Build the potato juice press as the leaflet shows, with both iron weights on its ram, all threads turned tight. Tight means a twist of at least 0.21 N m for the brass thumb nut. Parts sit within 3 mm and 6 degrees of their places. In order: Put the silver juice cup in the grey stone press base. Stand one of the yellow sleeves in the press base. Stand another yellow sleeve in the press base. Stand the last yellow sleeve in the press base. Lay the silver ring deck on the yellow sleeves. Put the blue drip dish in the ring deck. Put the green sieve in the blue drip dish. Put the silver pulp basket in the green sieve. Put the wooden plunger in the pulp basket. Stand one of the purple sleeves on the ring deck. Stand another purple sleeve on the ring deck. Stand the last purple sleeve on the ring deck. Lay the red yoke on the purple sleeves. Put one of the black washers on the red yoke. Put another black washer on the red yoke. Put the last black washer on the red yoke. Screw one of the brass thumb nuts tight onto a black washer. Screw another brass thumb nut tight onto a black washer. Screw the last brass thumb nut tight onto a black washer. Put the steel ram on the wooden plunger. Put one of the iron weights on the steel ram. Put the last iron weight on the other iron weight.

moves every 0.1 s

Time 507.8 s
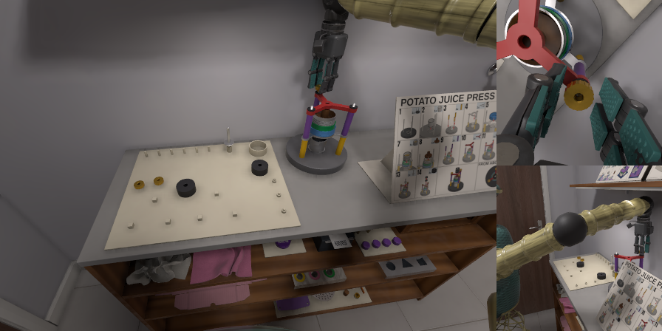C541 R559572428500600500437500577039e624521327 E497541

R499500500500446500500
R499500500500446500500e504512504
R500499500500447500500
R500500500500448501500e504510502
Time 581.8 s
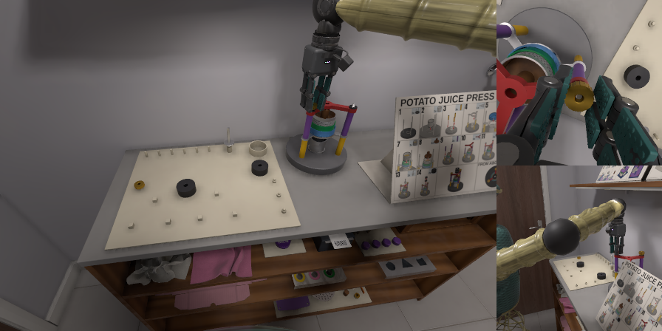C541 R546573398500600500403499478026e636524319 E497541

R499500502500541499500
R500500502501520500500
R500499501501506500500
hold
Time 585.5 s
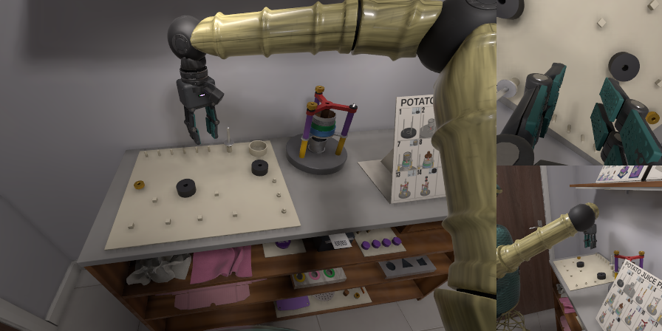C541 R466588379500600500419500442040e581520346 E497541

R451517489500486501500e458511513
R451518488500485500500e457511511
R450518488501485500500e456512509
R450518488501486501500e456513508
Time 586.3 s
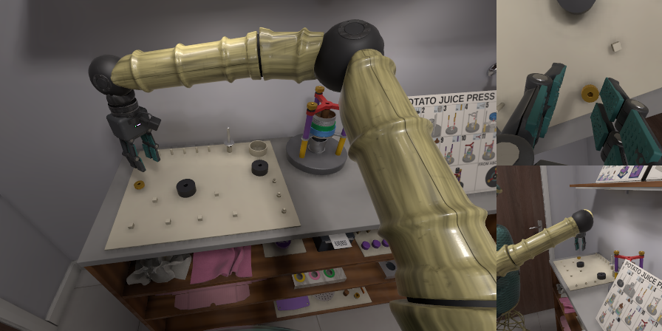C541 R423604369500600499451500413040e541531353 E497541

R471527493501491501500e472517502
R484524496501495501500e484515503
R495514499
R499504501
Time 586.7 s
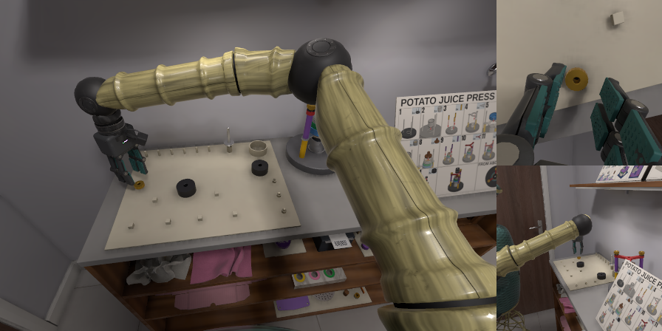C541 R415614367500600500459500409040e533537354 E497541

R500500500
hold
R501501500
R501507501
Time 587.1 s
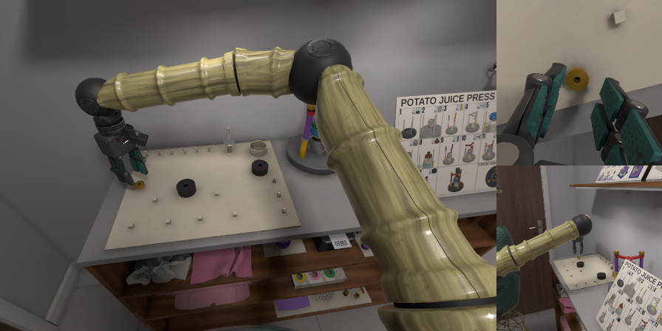C541 R415614367499600500459500409040e533537354 E497541

R502514501
R501518501
R501518500e499511503
R500516500e499511503
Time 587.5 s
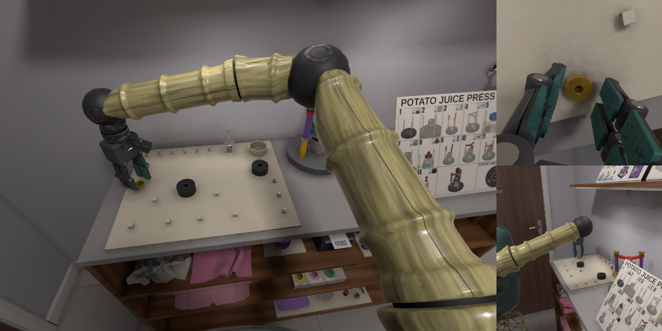C541 R415621367499600500459500409040e533540355 E497541

R500512500e499507502
R500506500
hold
hold
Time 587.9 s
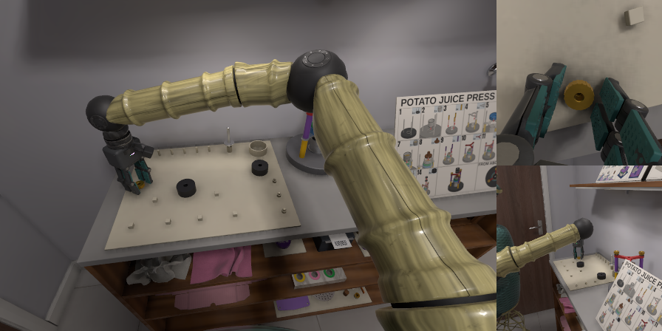C541 R415624367499600500459500409040e533542355 E497541

R500500500500500500474
hold
hold
hold
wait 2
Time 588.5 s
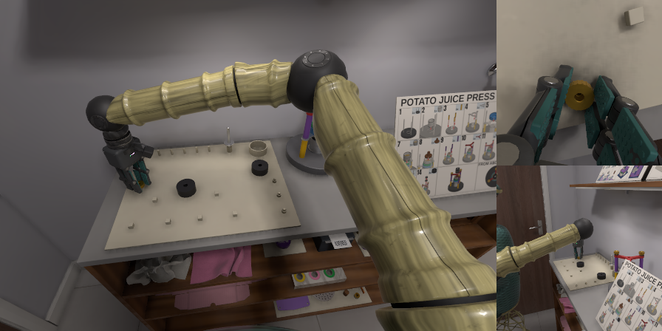C541 R415624367499600500459500409026e533542355 E497541

R500486500
R500471500e502485496
R501461500e503482495
R503460500500499499500e504482495
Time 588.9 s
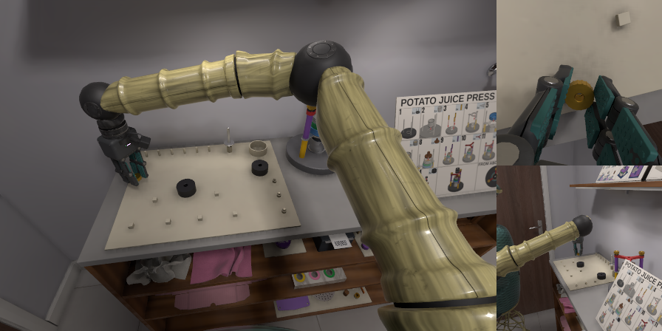C541 R415614367499600500459500409026e534537354 E497541

R508459502500497499500e509482495
R515460503500495500500e516483496
R525464504500492500500e526486498
R534469507500489500500e533488499
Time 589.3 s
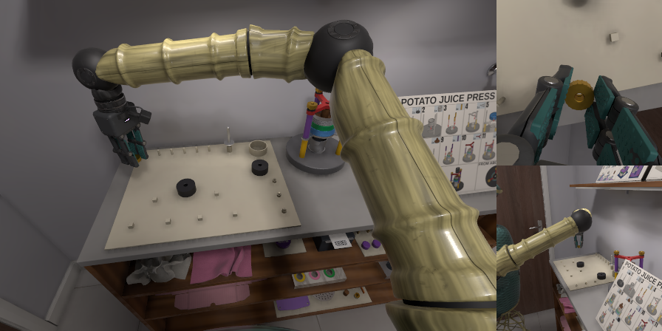C541 R422597369500600501466501406026e541530352 E497541

R541476509499486500500e540492500
R546481510499485500500e544496500
R549485510499484500500e546499500
R551487511500484499500e548501498
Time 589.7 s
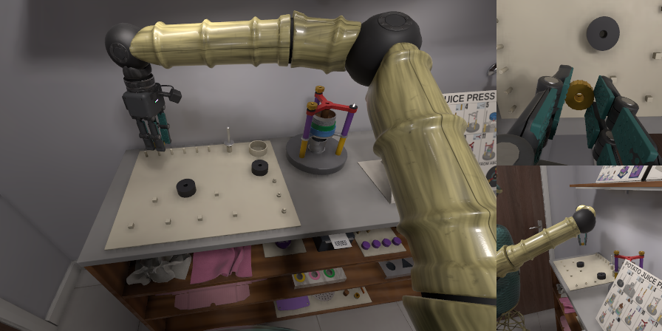C541 R441588373499600500487500401026e560528352 E497541

R552488511500484499500e547503497
R552488511500483499500e546504495
R552488511500483500500e545505494
R551488511499483500500e545505492
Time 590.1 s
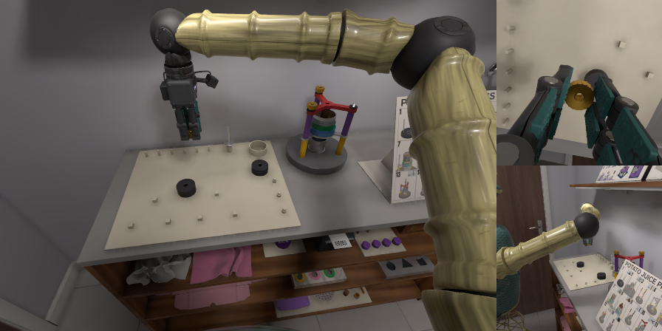C541 R460584377499600500509500400026e581529350 E497541

R551489511499483499500e543506491
R552489511500483499500e543506489
R552489511500483499500e542506487
R552488510500483500500e540506486
